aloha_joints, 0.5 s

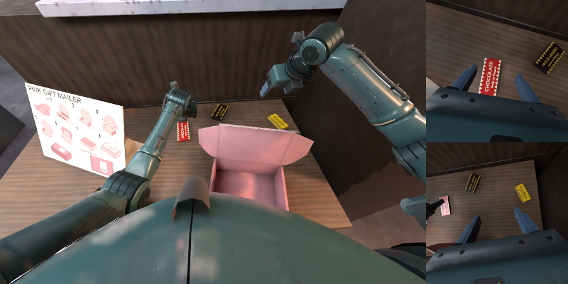R joints 54 45 -42 105 51 -92 34, 553 -254 1059, 49 3 -87, 10 -99 2, 74. L joints 41 -9 -21 60 -9 -72 26, 653 71 884, 55 6 -83, 4 -100 -4, 83. Torso joints 464. Base. Head -5 52. Camera 104 -7 1385, 62 -6 -78, -9 -100 0
[0.713, -0.158, -0.366, 1.042, -0.163, -1.248, 0.453, 0.75, 0.950, 0.793, -0.731, 1.836, 0.894, -1.609, 0.598, 0.67, 0.464, 0.000, 0.000, 0.000, -0.092, 0.902]

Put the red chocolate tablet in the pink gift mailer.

[0.679, -0.146, -0.343, 1.062, -0.157, -1.251, 0.480, 0.75, 0.951, 0.793, -0.731, 1.837, 0.894, -1.609, 0.599, 0.67, 0.464, 0.000, 0.000, 0.000, -0.092, 0.902]
